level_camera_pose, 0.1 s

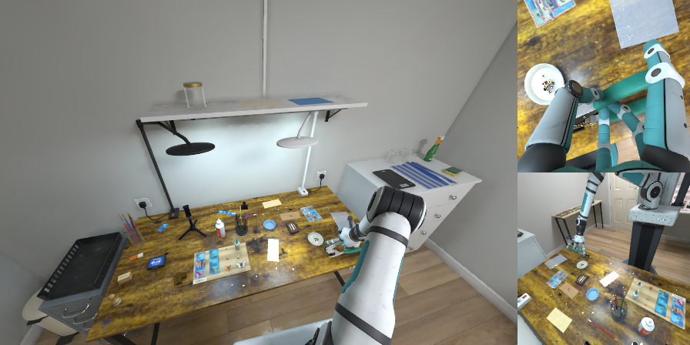R 482 877 609, 1 89 45, 45 40 -80, 11, tips 0 -14 142, 90 -29 145, 7 11 143, -7 11 143, -89 -29 145. Base. Camera 943, 0 56 83, 100 0 0
R620719402501589545545540420011t500500500i500500500m500500500r500500500l500500500 B500500500

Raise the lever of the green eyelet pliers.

R621718402499585553545548424000t500519486m491483487r508483487
